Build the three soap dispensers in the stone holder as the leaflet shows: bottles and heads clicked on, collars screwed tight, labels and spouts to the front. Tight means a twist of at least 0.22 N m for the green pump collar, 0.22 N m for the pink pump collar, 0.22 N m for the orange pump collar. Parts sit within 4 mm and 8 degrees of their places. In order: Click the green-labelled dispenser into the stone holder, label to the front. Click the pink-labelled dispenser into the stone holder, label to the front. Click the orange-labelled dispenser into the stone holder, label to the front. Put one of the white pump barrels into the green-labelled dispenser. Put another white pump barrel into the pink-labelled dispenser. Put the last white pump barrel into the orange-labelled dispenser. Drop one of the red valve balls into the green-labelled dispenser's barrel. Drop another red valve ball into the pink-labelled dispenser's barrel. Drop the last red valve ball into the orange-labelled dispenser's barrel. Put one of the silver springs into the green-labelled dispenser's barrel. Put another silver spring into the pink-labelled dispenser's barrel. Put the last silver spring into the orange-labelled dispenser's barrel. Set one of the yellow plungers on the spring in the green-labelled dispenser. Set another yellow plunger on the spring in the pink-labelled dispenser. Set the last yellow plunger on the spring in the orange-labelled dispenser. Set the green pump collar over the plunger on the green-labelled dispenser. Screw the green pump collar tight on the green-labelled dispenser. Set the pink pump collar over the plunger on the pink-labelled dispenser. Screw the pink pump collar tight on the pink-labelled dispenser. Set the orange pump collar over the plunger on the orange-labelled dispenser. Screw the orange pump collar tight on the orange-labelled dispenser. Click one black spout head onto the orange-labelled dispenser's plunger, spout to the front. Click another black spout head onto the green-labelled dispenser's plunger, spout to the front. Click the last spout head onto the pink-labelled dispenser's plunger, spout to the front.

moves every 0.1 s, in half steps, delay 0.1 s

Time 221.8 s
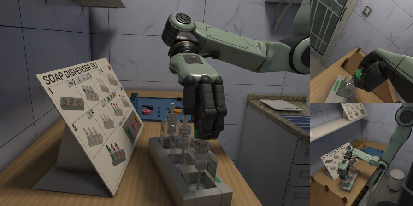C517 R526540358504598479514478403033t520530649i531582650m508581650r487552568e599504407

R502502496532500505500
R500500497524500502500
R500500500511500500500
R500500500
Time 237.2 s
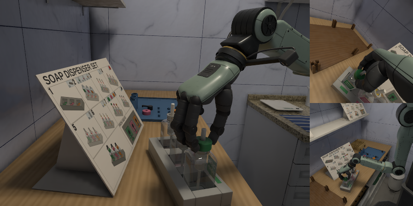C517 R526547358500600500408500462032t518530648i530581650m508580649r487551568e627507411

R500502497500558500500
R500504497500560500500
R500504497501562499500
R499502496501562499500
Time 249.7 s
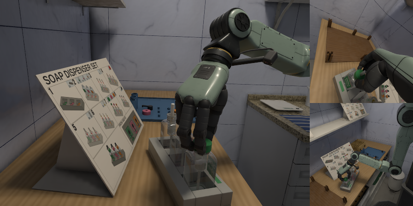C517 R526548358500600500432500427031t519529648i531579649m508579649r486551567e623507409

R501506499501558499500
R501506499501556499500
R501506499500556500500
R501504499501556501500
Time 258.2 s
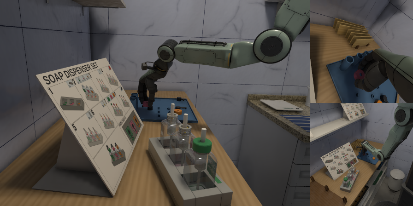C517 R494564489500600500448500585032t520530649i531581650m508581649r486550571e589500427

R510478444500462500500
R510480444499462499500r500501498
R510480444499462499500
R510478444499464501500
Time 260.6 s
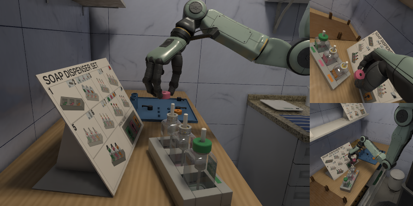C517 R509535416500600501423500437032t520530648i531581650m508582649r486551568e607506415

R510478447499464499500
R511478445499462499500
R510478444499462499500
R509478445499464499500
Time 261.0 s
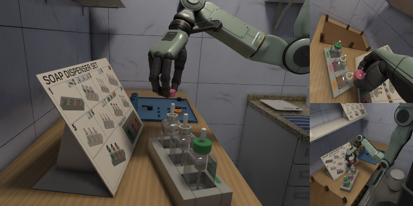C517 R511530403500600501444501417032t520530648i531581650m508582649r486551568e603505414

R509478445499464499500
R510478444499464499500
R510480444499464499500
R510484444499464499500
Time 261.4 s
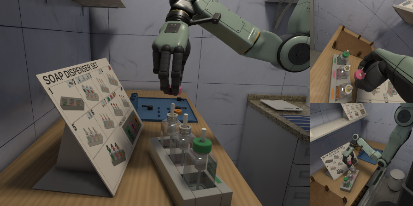C517 R513525391500600501468501405032t520530648i531581650m508582649r486551568e597503413

R510500449497466500500
R508520456497470500500
R506536472499482499500
R503540489500494500500
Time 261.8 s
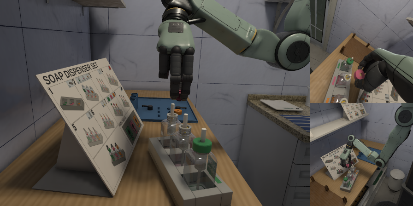C517 R515527380500600500492500400032t520530648i531581650m508582649r486551568e592502410

R500526497
R500508500
hold
hold
R506502503492500500500
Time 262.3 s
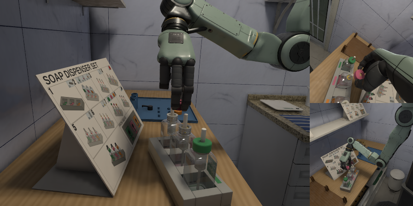C517 R516532380500600500493500400032t520530648i531581650m508582649r486551568e593503410

R511506506482500501500
R518512510474500502500
R522516512470500503500
R515518510469500505500
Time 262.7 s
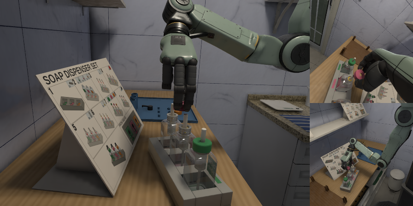C517 R518533380499599488493488401032t520530648i531581650m508582649r486551568e597504411

R510520507470502503500
R505518506476502504500
R501516504483500502500
R499512501
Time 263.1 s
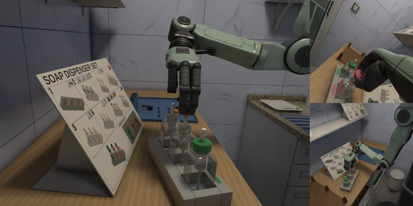C517 R520537381496594467493467406032t520530648i531581650m508582649r486551568e603505413

R500510500
R500508494
R500504489503500500500
R500502489514500498500
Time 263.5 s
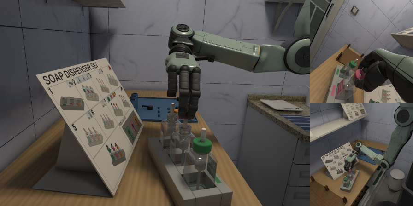C517 R520539381496593464494464407032t520530648i531581650m508582649r486551568e603505414

R500502492527500497500
R500502494534500498500
R499500496534500498500
R500502497534500498500
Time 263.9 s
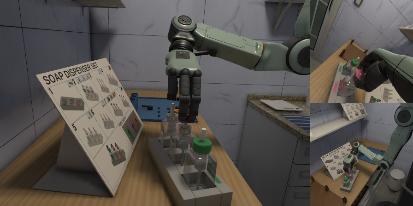C517 R520540380497598480493480402032t520530648i531581650m508582649r486551568e603505412

R500502497530500499500
R500500497518500499500
hold
hold
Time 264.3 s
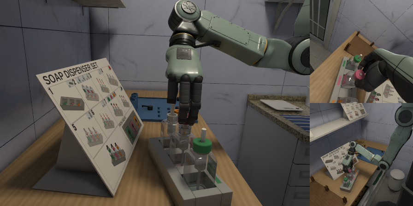C517 R520541380498600501493501400032t520530648i531581650m508582649r486551568e601505410

hold
R500512500
R501520499
R501522499
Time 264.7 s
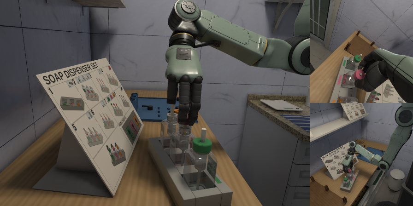C517 R520541380498600501493501400032t520530648i531581650m508582649r486551568e601505410

R501518499
R500510500
hold
hold
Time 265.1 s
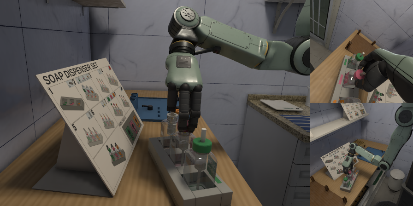C517 R520545380498600501493501400032t520530648i531581650m508582649r486551568e602505410

R501500501500512500500
R500502500500526500500
R500502500500542500500
R503502500500554500500
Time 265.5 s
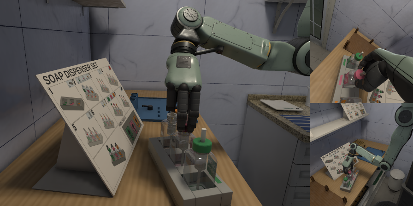C517 R520545380499600501484501401032t519530648i531581650m508582649r486551568e605505410

R501502499500558500500
R501502499500558500500
R501502499501558501500
R501502499501560501500
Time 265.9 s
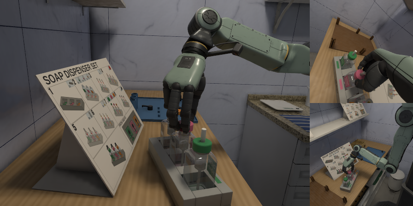C517 R521545380500600502445501417032t519530648i531581650m508582649r486551568e617507409

R501502499500560500500
R501502499500558500500
R501502499501558501500
R501502499501558501500
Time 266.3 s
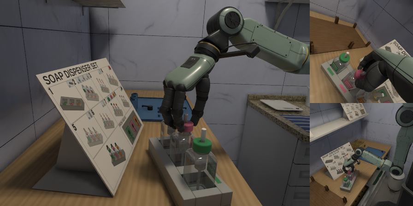C517 R521545379501600502414501449032t519530648i531581650m508582649r486551568e626507410

R501502499500556500500
R503502500500556500500
R501502499501556499500
R501502499501558499500
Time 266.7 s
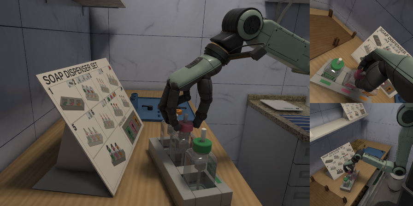C517 R521545379501600501401501490032t519530648i531581650m508582649r486551568e630507411

R501502499501560499500
R501502499501558499500
R501502499501558499500
R501502499501560499500
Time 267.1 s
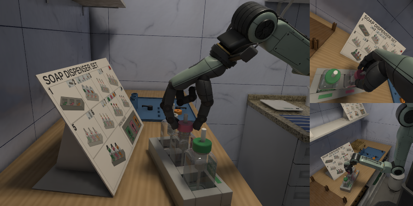C517 R521545379501600501406501533032t519531648i531582650m508583649r486551568e625507410

R501502499501560499500
R501502499501558499500
R501502499500558497500t503508498
R500502497500558497500t502507499
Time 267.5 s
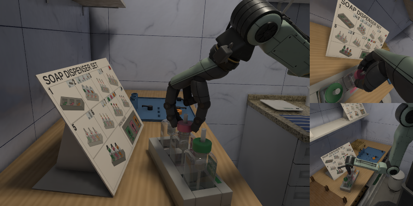C517 R520545379501600500429500571032t519531648i531582650m508583649r486551568e616507405

R500502497501548499500t500503500i500498500m500498500
R501502499501536499500t499500500i500501500m500501500
R501500499499520499500t499499500
Rm500501500
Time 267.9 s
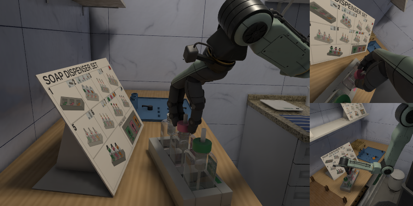C517 R520546379501600500460500591034t519530649i531582650m508583650r486551568e607505399

Rt500499500i500501500
Rt500497500i500502500m500502500
Rt500494500i499507500m500506500r500499502
Ri499507499m500506500r500499506
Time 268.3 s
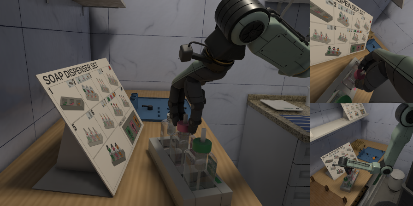C517 R520546379502600499462501593037t519529648i531585650m508585650r486551568e606505398

Ri500504499m500503500r500497508
R500500500500496500500t501498500r500498508
R499500501500480503500i500499500r500499506
R500502503500460503500
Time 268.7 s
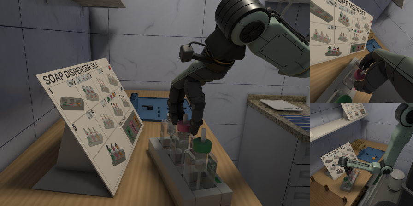C517 R520546379502600500461501592048t519524648i531591649m508590650r486548576e606505398

R503502503500440503500r500500502
R501500501500426503500
R501498501499422501500
R500500500499426501500
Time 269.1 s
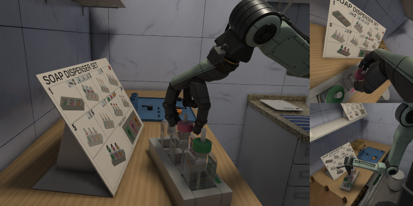C517 R520546379501600500427500568048t520523648i530590650m508590650r486548579e617507405

R500500500499432501500
R500500500499436501500
R499498501499438501500
R500500503499442501500
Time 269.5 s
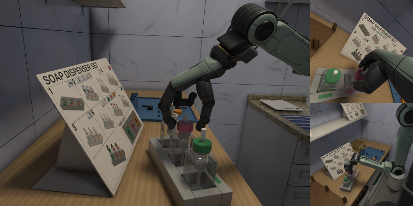C517 R520546379501600500402501521048t520523648i530590650m508590650r486548580e627507411

R500500500499444501500
R500500500499444501500
R500500500499444501500
R500500500500444500500
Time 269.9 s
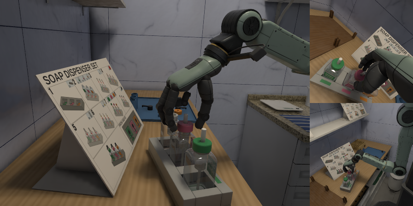C517 R520546379500600500403500478048t520523648i530590650m508590650r486548580e630507411

R499500501500442500500
R499500501500440500500
R500500500500438500500
R500500500500432500500
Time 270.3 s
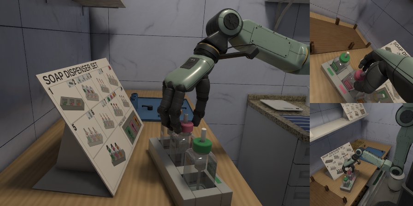C517 R520546379500600500421500438048t520523648i530590650m508590650r486548580e625507410

R499500501499426499500
R499500501500422497500
R499500501501422499500t500501500m500499500
R500498500501434499500t500504500i500496500m500495500
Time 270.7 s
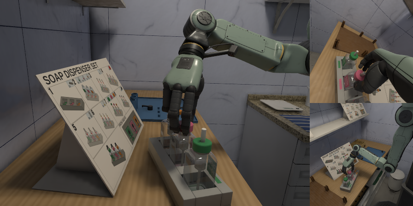C517 R520546379500600500466500406048t520523648i530590650m508590650r486548580e610506409

R501498501500452497500i500493500
R501500501500474497500t500504500i500496500m500495500
R500500500500492500500t500503500i500496500m500495500
R500500500500498500500t500503500i500496500
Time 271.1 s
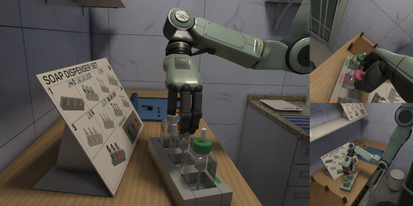C517 R520546379500600500502500400039t520527648i530584650m508585650r486548580e599504410

Rt499500500i500501500m500501500
R500500500500502500500t500504499i500501500m500500499r500500499
R500502500500512500500t500508499i500498500m500497499r500500496
R500506500501526499500t501511498i500495499m500495499
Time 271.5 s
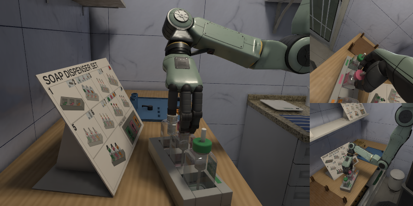C517 R520546379500600500503500400036t520528648i530584650m508583649r486548579e599504410

R501504499501542499500r500500496
R503502497500554500500t501512498i499495499m500494499r500500497
R501502499500560500500r500500497
R501504499500562500500t502512498r500501497
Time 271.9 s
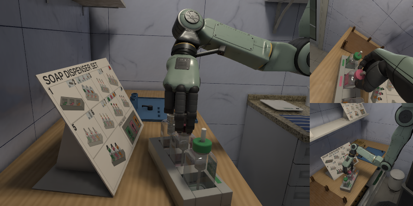C517 R520546379501600500474500403032t519530648i531581649m508581649r486548574e607506410

R501504499501562501500r500501497
R501504499500562503500
R501504499499562501500i500496499r500501497
R501504499500562500500
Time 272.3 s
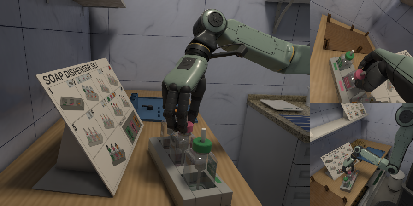C517 R520546380500600500434500425032t519530648i530581649m508581649r486549571e620507409

R500504497500560500500
R500504497500560500500r500502498
R501504499501558501500
R501504499501556501500
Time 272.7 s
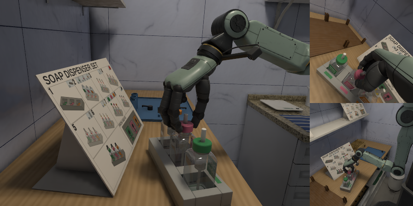C517 R520546380501600500407500462032t519530648i531581649m508581649r486551568e629507410

R500504497500556500500
R500504497500558500500
R500504497500560500500
R500504497500560500500t504512498m500494498
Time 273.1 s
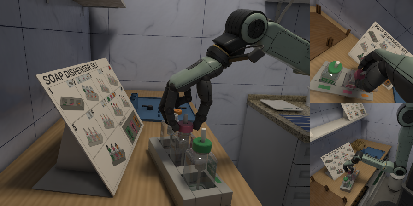C517 R520546380500600500400500504032t519530648i531581649m508581650r486552567e630507412

R500504497501562499500
R500504497501562499500
R500504497501562499500
R500504497501562499500
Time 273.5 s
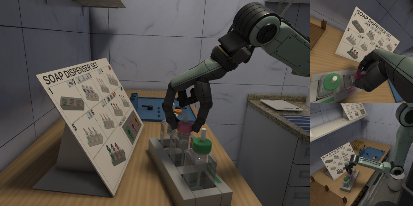C517 R520546379500600500412500548032t520530649i531581649m508581649r486552567e623507409

R499504499501562499500
R499504499501562499500
R499504499500554500500t501506499i499497500m500497499
R499504499500542500500t499500500i500500501m500500501
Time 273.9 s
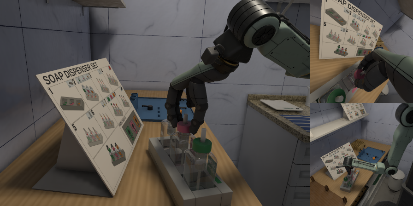C517 R520546380500600500443500582032t521530649i531582649m508581649r486552567e612506402

R499502499501526499500t500499500i500501500m500501500
R499504499501512499500
Rt501500500i500501499m500501499
R501500499t501499500i500502500m500501500
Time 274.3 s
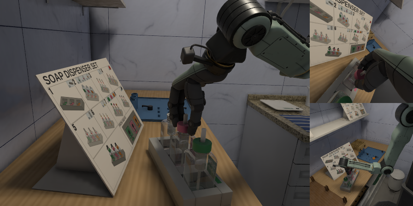C517 R520547379500600500462500593035t520528649i531583650m508583650r486552567e607505399

Rt501495500i500505500m500505500r500500501
Rt500494500i500506500m500507500r500498505
Rr500499506
R500500500500496500500t499498500m500502500r500499506
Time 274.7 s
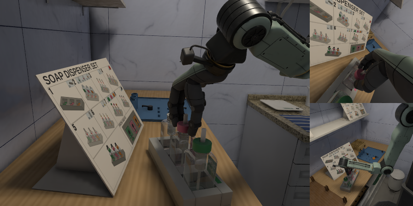C517 R520547379500600500462500593044t520525649i531588650m508588649r486551569e607505399

R500498500500482500500r500499506
R500496500500462500500r500499505
R501496501500442500500r500498505
R501498501500426500500
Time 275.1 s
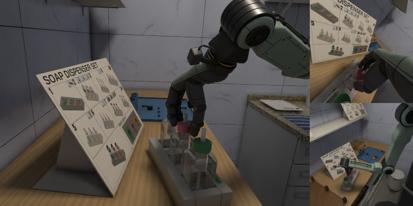C517 R520546379500600500449500586048t520523649i531590649m508590649r486550577e610506401

R501500501499422501500
R501500501499426501500
R500500500499430501500
R499500499499434501500
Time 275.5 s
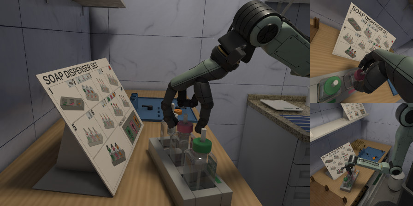C517 R521546379501600500411500546048t520522649i531590649m508590649r486548580e623507409

R500500500499438501500
R501500501499442501500
R499500501499444501500
R500500500499444501500
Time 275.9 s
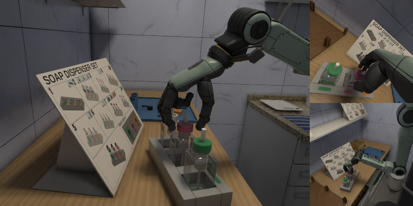C517 R520546379500600500400500500048t520523649i531590649m508590649r486548580e630507412

R500500500500444500500
R500500500500444500500
R499500501499444499500
R499500501499442499500
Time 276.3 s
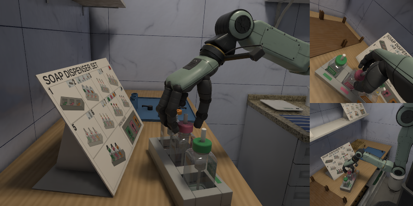C517 R520546379500600501409500458048t520523649i531590649m508590649r486548580e629507410

R499500501500438500500
R500500500500432500500
R500500500500426500500
R499500501500422500500
